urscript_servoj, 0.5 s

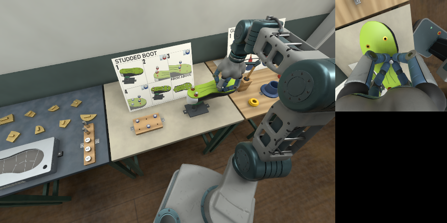R joints 8 -37 8 99 0 73 -133, 537 150 990, 0 0 -100, -95 31 0, 14, tips 0 -16 157, 18 0 157, 0 17 158, -17 0 157. Torso joints 535. Base. Head 25 57. Camera 3 193 1493, 49 23 -84, 43 -90 0
servoj([0.1394, -0.6473, 0.1429, 1.7247, 0.0071, 1.2743, -2.3274])
rq_move(232)
set_thumb([0.000, -0.016, 0.157])
set_index([0.018, 0.000, 0.157])
set_middle([0.000, 0.017, 0.158])
set_ring([-0.017, 0.000, 0.157])
set_torso([0.535])
set_base([0.000, 0.000, 0.0000])
set_head([0.4415, 1.0028])

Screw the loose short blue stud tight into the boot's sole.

servoj([0.0065, -0.4590, 0.1003, 1.7784, 0.0021, 1.2630, -1.2518])
rq_move(255)
set_thumb([0.000, -0.011, 0.154])
set_index([0.011, 0.000, 0.155])
set_middle([0.000, 0.009, 0.154])
set_ring([-0.011, 0.000, 0.154])
set_base([0.000, 0.000, -0.0001])
